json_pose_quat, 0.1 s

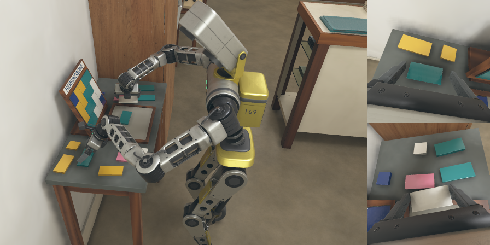R 502 -267 57, 12 -56 -82, -98 -19 -1, 98. L 601 144 48, 60 -1 -80, -1 -100 1, 109. Base. Camera 167 1082 1017, 2 -77 -63, -100 -7 6
{"right": {"position": [0.502, -0.267, 0.057], "rotation": [0.188, 0.736, -0.607, 0.235], "gripper": 0.098}, "left": {"position": [0.601, 0.144, 0.048], "rotation": [0.005, 0.949, -0.006, 0.316], "gripper": 0.109}, "base": [0.000, 0.000, 0.000]}

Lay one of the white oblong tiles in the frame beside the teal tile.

{"right": {"position": [0.477, -0.237, 0.053], "rotation": [0.206, 0.698, -0.649, 0.221], "gripper": 0.092}, "left": {"position": [0.601, 0.147, 0.044], "rotation": [0.004, 0.949, -0.005, 0.317]}}
